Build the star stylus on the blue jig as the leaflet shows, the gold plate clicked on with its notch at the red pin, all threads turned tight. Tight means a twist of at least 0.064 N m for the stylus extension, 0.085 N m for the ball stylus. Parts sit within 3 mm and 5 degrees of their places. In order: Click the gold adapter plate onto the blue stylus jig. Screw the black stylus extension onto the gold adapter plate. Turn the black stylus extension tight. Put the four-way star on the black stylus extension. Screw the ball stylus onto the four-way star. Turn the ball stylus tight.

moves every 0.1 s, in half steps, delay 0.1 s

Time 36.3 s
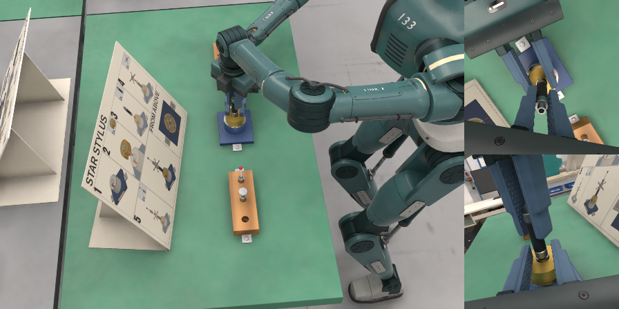C553 R494807515489516402401499511026e552784619 L494798514500600500551500414015e533729452

L498502499500612500500
L498502499500612500500e500500500
L497502501500612500500
L497502501500612500500
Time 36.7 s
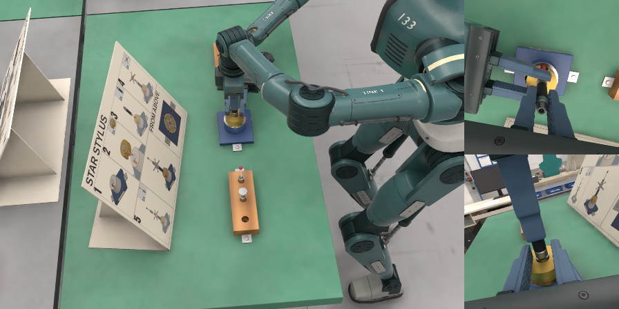C553 R494807515489516402401499511026e553783619 L494798514500600500481500402015e533729452

L497502501500612500500
L497502501500612500500
L497502501500612500500
L497502501500612500500
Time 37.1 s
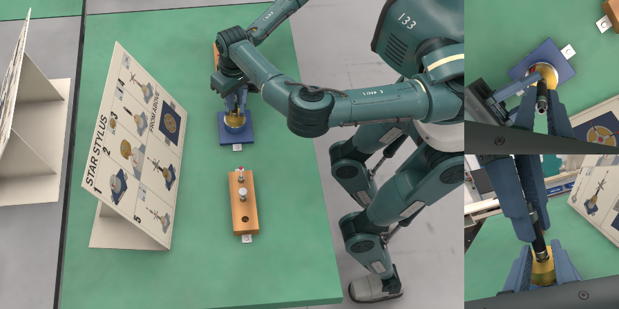C553 R494807515489516402401499511026e553783619 L494798514500600500409500458015e533731451

L497502501500612500500
L497502501500612500500
L497502501502612501500
L497502501502612501500
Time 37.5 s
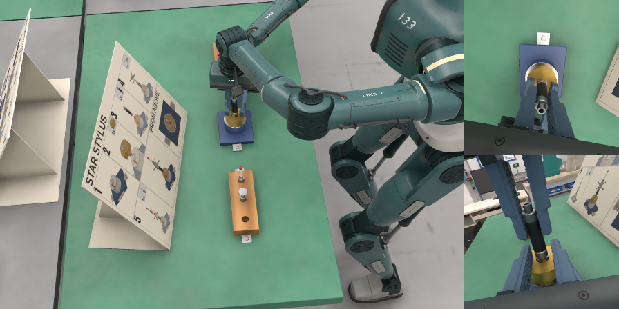C553 R494807515489516402401499511026e553783619 L494798514500600500404500530015e533733451

L497502501500612500500
L497502501500612500500
L497502501502610501500e502496496
L497502501502610501500
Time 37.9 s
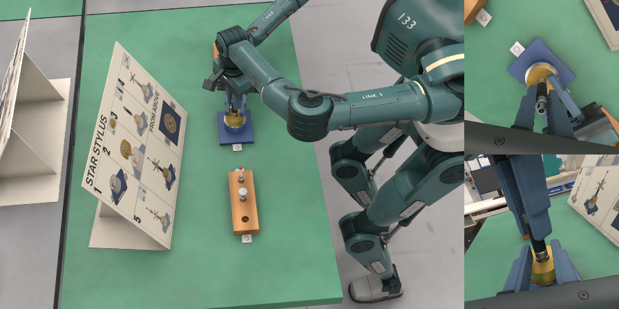C553 R494807515489516402401499511026e553783619 L494798514500600500458500591015e533733451

L497502501500612500500
L497502501500612500500
L498502499502610501500
L498502499502604501510
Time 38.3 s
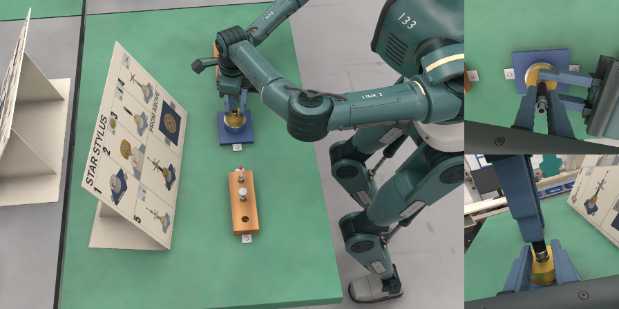C553 R494807515489516402401499511026e553783619 L494798514500600500539500592015e533734451

L498502499500564500509
L498502499500524500500
hold
hold
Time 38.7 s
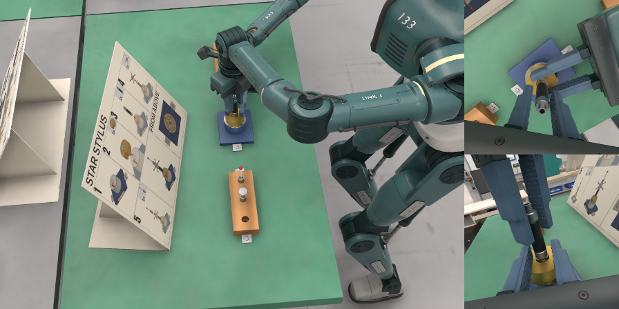C553 R494807515489516402401499511026e553783619 L494798514500600500572500569024e533734451

hold
L500500500500452500500
L500500500500406500500
L497502501500390500500
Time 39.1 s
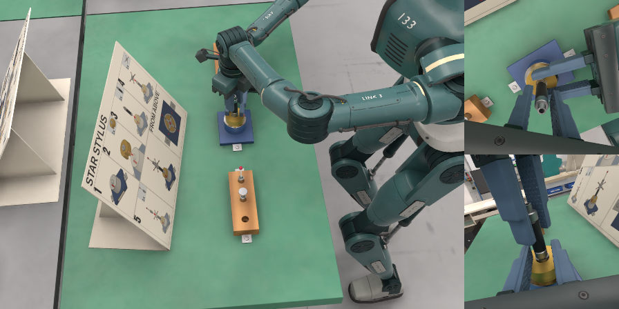C553 R494807515489516402401499511026e553783619 L494798514500600500544500590024e533734451

L497502501500390500500
L498502499500390500500e498494504
L498500499501390498500
L500500500501388498500
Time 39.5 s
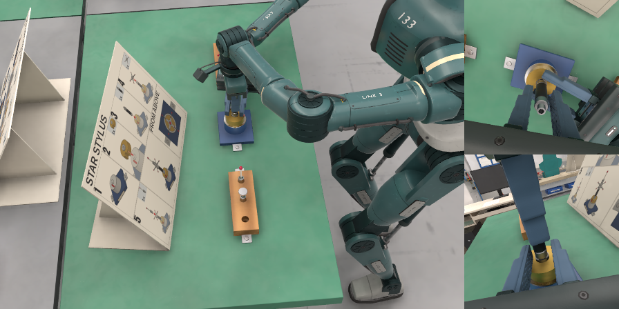C553 R494807515489516402401499511026e553783619 L494798514500600500464500593024e533733451

L500502500500388500500
L498502499500390500500
L498502499500390500500e501488503
Re498500504 L498502499500388500500
